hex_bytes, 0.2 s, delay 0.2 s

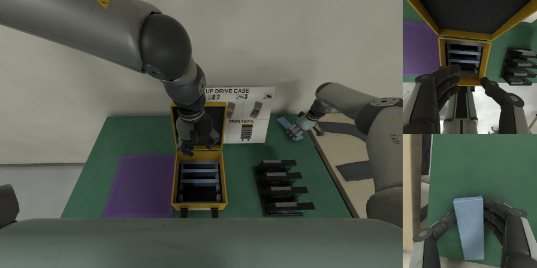R 541 687 477, 1 100 0, -93 1 -38, 47, tips 0 -33 145, 23 31 146, 0 32 146, -23 32 146. L -6 398 231, 10 99 0, 99 -10 2, 38, tips 0 29 145, 23 -26 146, 0 -27 146, -23 -27 146. Base. Head 0 55. Camera 1505, 0 82 57, 100 0 0

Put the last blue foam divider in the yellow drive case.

8017FC7217FF7F8813C7380080E8008007F48008007EF8008007F4800804802802800800800B22800800800800800800800800800800800800800800800800800
